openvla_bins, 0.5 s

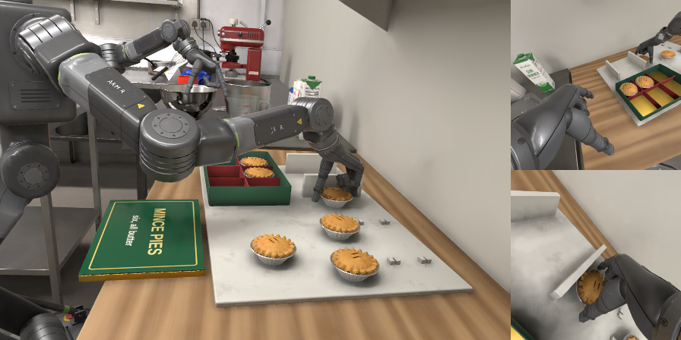R 189 56 917, -6 94 33, 90 -9 42, 66, tips 15 -8 124, 15 102 125, 6 44 74, -10 40 66, -22 39 60. L -148 -238 1196, -3 99 -10, -99 -4 -10, 72, tips 16 12 123, 16 -106 124, 6 -44 75, -10 -40 66, -22 -39 60. Base. Camera 375, 7 -94 -33

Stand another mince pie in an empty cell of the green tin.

128 128 128 128 128 128 119 128 140 129 128 120 129 128 128 128 128 128 128 128 128 128 128 128 128 128 128 128 190 128 128 128 128 128 128 128 128 128 128 128 128 128 128 128 128 128 128
